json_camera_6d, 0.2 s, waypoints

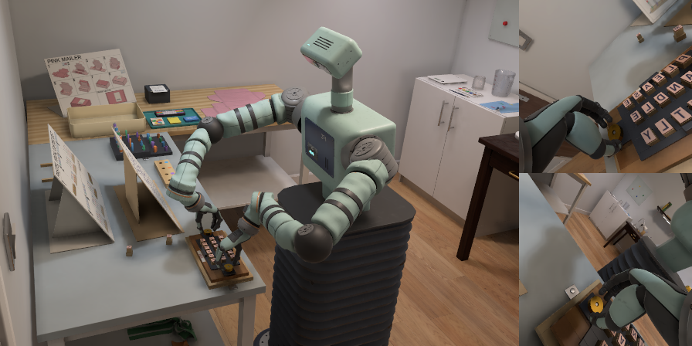R -166 178 1692, -5 90 44, 83 -21 52, 30, tips 12 18 105, 20 61 105, 6 61 105. L -89 263 1529, -6 90 44, 84 -19 50, 29, tips 12 -18 104, 20 -60 105, 5 -60 105. Base. Camera 970, 5 -90 -44
{"right": {"position": [-0.166, 0.178, 1.692], "rotation": [-0.558, -0.392, 0.732, 0.829, -0.212, 0.518], "gripper": 0.030, "thumb": [0.012, 0.018, 0.105], "index": [0.020, 0.061, 0.105], "middle": [0.006, 0.061, 0.105]}, "left": {"position": [-0.089, 0.263, 1.529], "rotation": [-0.536, -0.399, 0.744, 0.843, -0.195, 0.502], "gripper": 0.029, "thumb": [0.012, -0.018, 0.104], "index": [0.020, -0.060, 0.105], "middle": [0.005, -0.060, 0.105]}, "base": [0.000, 0.000, 0.000]}

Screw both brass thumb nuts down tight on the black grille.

{"right": {"position": [-0.166, 0.177, 1.693], "rotation": [-0.548, -0.399, 0.735, 0.835, -0.201, 0.512], "gripper": 0.026, "thumb": [0.012, 0.021, 0.105], "index": [0.020, 0.059, 0.105], "middle": [0.006, 0.058, 0.105]}, "left": {"position": [-0.090, 0.263, 1.530], "rotation": [-0.533, -0.395, 0.748, 0.844, -0.194, 0.499], "gripper": 0.026, "thumb": [0.012, -0.020, 0.104], "index": [0.020, -0.057, 0.105], "middle": [0.005, -0.057, 0.105]}, "base": [0.000, 0.000, 0.000]}
